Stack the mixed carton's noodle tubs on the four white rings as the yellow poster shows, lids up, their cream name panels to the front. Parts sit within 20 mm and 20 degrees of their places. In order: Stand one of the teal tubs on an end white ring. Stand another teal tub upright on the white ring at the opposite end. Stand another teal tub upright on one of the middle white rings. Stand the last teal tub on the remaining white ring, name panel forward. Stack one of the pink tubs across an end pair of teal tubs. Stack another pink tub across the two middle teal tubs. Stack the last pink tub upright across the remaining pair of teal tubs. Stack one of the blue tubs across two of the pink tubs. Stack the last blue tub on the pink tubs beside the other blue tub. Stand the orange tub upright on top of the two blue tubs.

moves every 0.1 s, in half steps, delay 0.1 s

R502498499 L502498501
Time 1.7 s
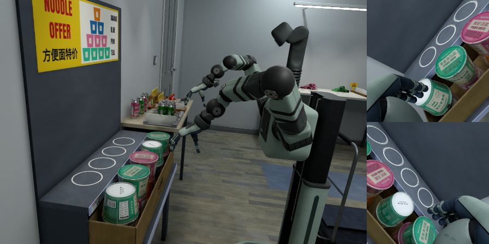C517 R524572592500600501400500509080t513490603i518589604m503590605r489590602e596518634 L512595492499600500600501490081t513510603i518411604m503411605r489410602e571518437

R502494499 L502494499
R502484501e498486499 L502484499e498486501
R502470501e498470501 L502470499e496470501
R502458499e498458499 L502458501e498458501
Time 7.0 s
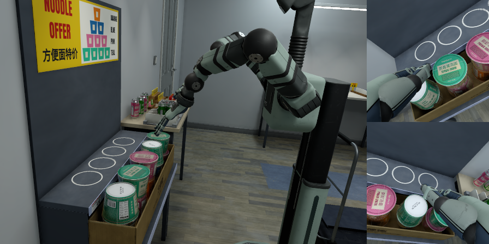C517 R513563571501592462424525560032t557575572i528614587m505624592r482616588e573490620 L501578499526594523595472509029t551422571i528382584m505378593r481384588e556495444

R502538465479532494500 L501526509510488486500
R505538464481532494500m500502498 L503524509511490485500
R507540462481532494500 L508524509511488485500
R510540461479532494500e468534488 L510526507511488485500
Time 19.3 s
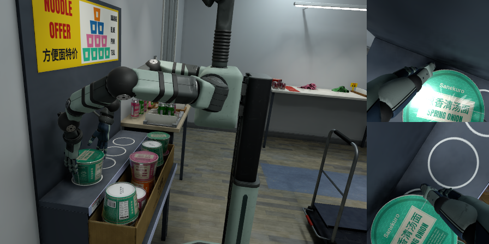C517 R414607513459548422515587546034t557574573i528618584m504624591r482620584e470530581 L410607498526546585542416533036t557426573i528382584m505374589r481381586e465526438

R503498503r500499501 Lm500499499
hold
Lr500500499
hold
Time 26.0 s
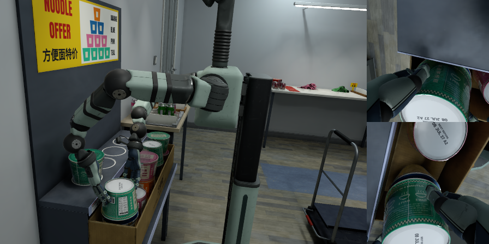C517 R452625486455533417550587508021t550579570i527606594m505620595r483605596e472554581 L443625475567546558504420560026t550421570i527390591m504377592r482386590e459529451

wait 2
Rm501496502
Ri498495503
hold
Rm500496503r502496502
Rm500495504
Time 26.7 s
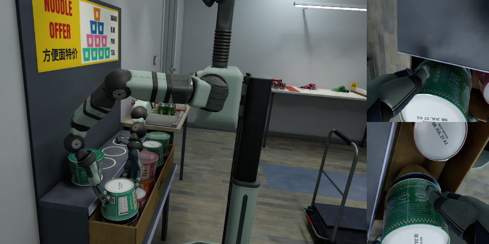C517 R452625486455533417550587508021t550579570i527605594m505619595r483604597e472554581 L443625475567546558504420560026t550421570i527390591m504377592r482386590e459529451

hold
R495490494 L510496509
R495476494r502496502 L510480509
R495454494 L510460509
R494426498m501496503 L510432509504498499500
R494406500498502506500r502495503 L509408513506498500500
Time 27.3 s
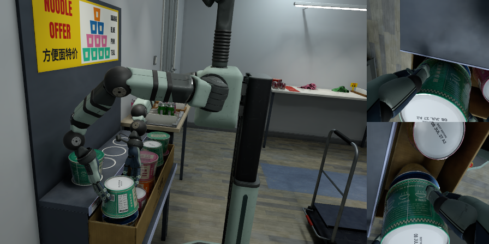C517 R452621486455533417550586508021t550579570i527605594m505619596r483603597e472552581 L443621475567547558504420560026t550421570i527389591m504376592r482385590e460526451

R489394507500498513500 L504396520508494507500
R483390516504492520500 L500394527512490514500
R478390525507490525500i498495503 L498392533515488519500
R477392528508490528500 L497394537516488522500e548458446
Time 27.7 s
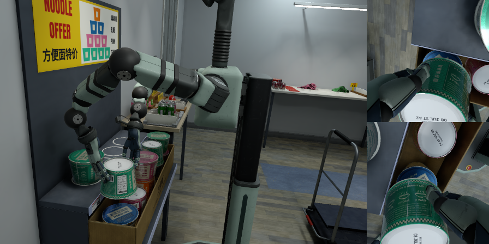C517 R450601488456533417543589513020t550579570i527605594m505619596r483603597e470537584 L442601478561549562508418557026t550421570i528389591m504376592r482385590e466512443

R478398531508488530500 L495402542516488522500e545472449
R477408535507488531500e515438527 L495412544518486524500
R475430540509486532500e515454532 L493434550518486524500
R473450546509486532500 L491454556519486527500
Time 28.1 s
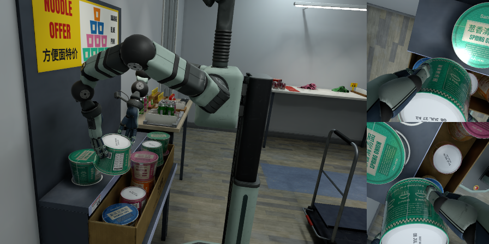C517 R446581496457533416524594525021t550579570i527605594m505619596r483603597e472520589 L439581485545553572519416550026t550421570i528389591m504376592r482385589e477504432

R472462552510486535500 L489466564518484529500
R472466556510484535500 L490470568520484529500i498506504
R477466562510484535500r502496502 L492470573520486529500r500499499
R479466567510486535500 L493472577520488529500
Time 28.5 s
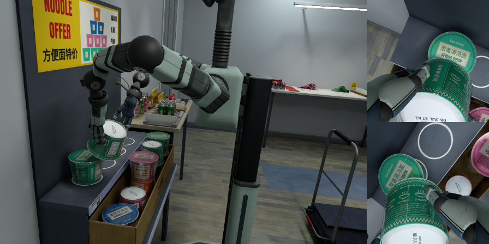C517 R441573508460534415500593537021t550579570i527605594m505619595r483603597e477512598 L435574496524552582532416544026t550421570i527389590m504376592r482385589e482505425

R485470569510486535500 L496478580520488531500
R490480568510486535500 L502484582520488531500
R497498566510488536500i499495503 L507502580520490531500
R504518562512488537500e522532559 L513524575519492533500
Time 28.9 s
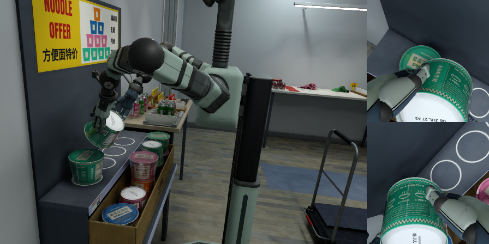C517 R438568523461534415475585545020t550579570i526605595m505619596r483602597e483508610 L432569512505545589547420538026t550421570i527389590m504377592r482385589e481506425

R510538557512488537500 L516542572519494533500
R511550552510490536500 L519554569519494533500
R515560546510490535500m501496503 L522564563521496534500
R519568541510488535500i498494503 L527570561521496534500m501507505
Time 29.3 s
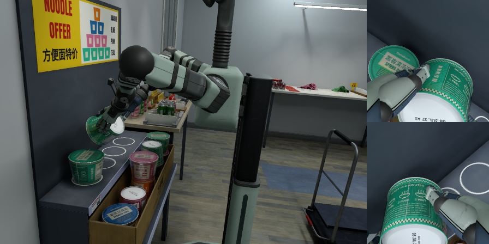C517 R439576537458533415451570552020t550579570i527605595m505619596r483602598e488516621 L433577525489534593563430533026t550421570i527389590m504377592r482385589e474513430

R519566533510488535500 L527568554518496531500
R518558529508490530500e524564537 L525560549516496528500e475634520
R520554525508492528500e555606546 L522556544516498528500e492656519
R516548522508490528500i499493504m502496503 L519552539517498526500m501508507e506656529
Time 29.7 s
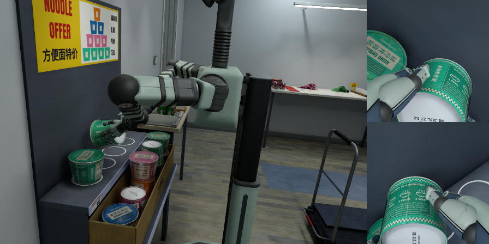C517 R442591546456532416434552554021t550579570i527605594m505619595r483602597e494532632 L437592535477521595576443531026t550421570i527389590m504376591r482384588e466535435

R517552526508490530500r501496502 L519552539517498526500e512644550
R516556528509488532500 L519558539516498530500e516630570
R518562529510488535500 L521566542517496532500m500507506e525624583
R515560526509490532500r501496502 L517566541516496530500
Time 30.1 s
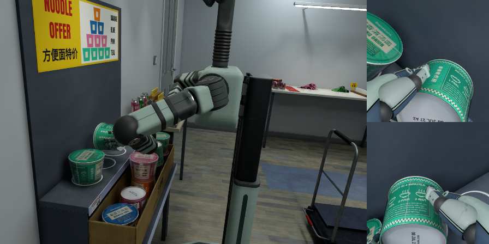C517 R445602553454531417423533555020t550579570i527604595m505619595r484601598e505554638 L440604542470507595585456530026t550421570i527389590m504377592r482384589e468565444

R513556521509490526500i499494504m502496503 L516562536513498525500i499505504
R507550511505492516500i499494503 L511550526509500517500r500500499
R504542499m502496503r501496502 L508542515m501506505
R503532490 L506530508
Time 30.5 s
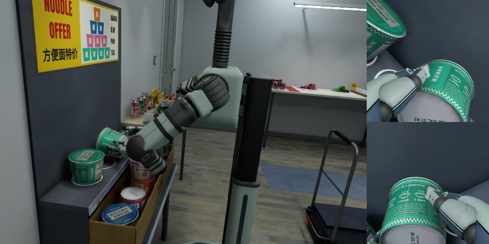C517 R447613559452529417417516554019t550579570i527603596m505618596r484600598e509565636 L442616547466495594590468530025t550421570i527390591m504377592r482385589e475584458

R502520488i498495503 L506520506i499505504r500497497
R503510490t501500500i499498501m502498501r501500500 L505508506i499503503m501504504r500496496
R504504495t504498501i499507496m500504497r499509495 L505504504t504502501i499498499m500500501r499495495
R504500501t506496502i500513490m499508493r497516490 L502502499t506504502i500493494m499496496
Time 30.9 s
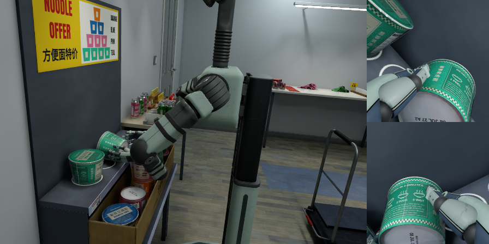C517 R447619560451528417417514554018t550579570i528601596m506617597r484599599e509568635 L442622548466493594590470531025t550421570i528390591m506378593r482385589e477586460

R502496507t506496502i500514490m498509492r497518486 L500502492t506504502i500492493m499496495r499497496
R503494509i501512490r498512489 L498500487t504503501i500494493r500498498
R503494509i500506495 L502498488500502500500
Rt501499500i500502498 L502498492i500499499
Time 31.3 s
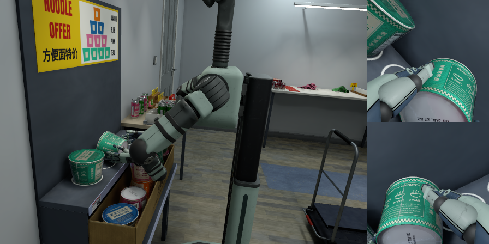C517 R447619561453528416416515552034t557575572i528617586m505626589r482617587e509566636 L442623546467493594591469529033t556425572i528382585m505376591r481382586e477586459

hold
R502498499
hold
hold
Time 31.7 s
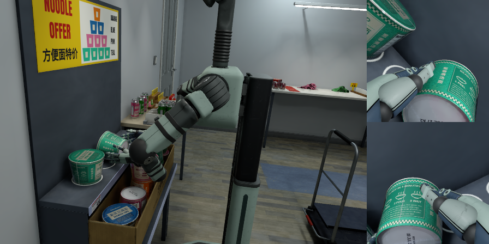C517 R447619562453528416416515552036t557574572i528618584m505627588r481619584e510566636 L442622546468493594591469529035t557426572i528382584m505376591r481380584e476585458

L503498497
hold
R503498497
hold
hold
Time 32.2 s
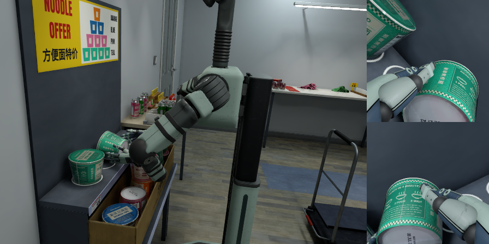C517 R448619562453528416416515552036t558574572i528618584m505627588r481619584e510566637 L442622545468493594591469529035t557426572i528382584m505376591r481380584e476585458

R501500498
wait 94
R498494499498500493500 L497494497498500493500
R491490501494500486500 L493488496495500484500
R486484504491500476500 L491480495491500476500
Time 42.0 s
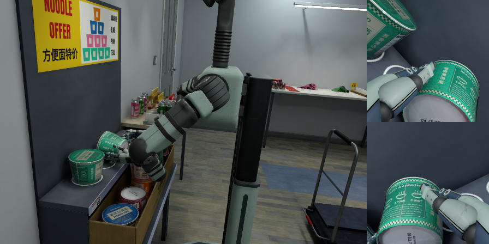C517 R447619562454528416416517552036t558574572i528618584m505627588r481619584e510565637 L441622545467494594590468529035t557426572i528382584m505376591r481380584e476584457

R484482505490500470500 L489478495489502469500
R483480507489500467500 L489476496490502465500
R481480507490500465500 L488476498490502465500
R482482505490500465500 L488478498489502467500
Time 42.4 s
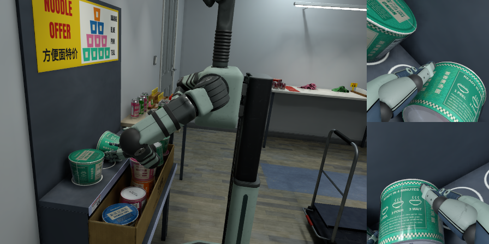C517 R444615563460530414422538550036t558574572i528618584m505627588r481619584e509554641 L439619545468508594581451532035t557426572i528382584m505376591r481380584e469573450

R480484504490500465500 L485478500487502467500
R479488506490500465500 L484480499487502467500e481440488
R477488506490500465500 L482482499487502467500
R477488506490502465500e480476490 L482486499486502464500
